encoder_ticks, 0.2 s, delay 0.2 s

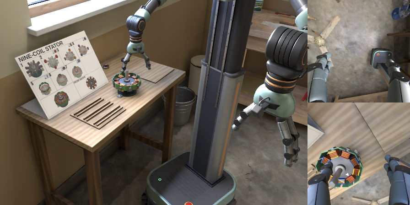R joints -48 30 115 22 -65 -149, 152 -345 112, 0 0 -100, -96 29 0, 126, tips 0 -73 146, 12 70 148, -12 70 148. L joints 18 54 85 53 -105 86, 464 547 376, 0 0 -100, 0 -100 0, 126, tips 0 75 145, 12 -74 147, -12 -74 147. Torso joints 945. Base. Camera 1031 795 835, -56 -63 -54, -76 65 4
1501,2391,3356,2297,1313,348,126,0,-73,146,12,70,148,-12,70,148,2255,2667,3011,2653,852,3021,126,0,75,145,12,-74,147,-12,-74,147,945,0,0,2048

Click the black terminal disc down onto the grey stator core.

1498,2399,3353,2302,1318,357,114,0,-63,146,12,62,147,-12,62,147,2255,2667,3011,2653,852,3021,126,0,75,145,12,-74,147,-12,-74,147,945,0,0,2048
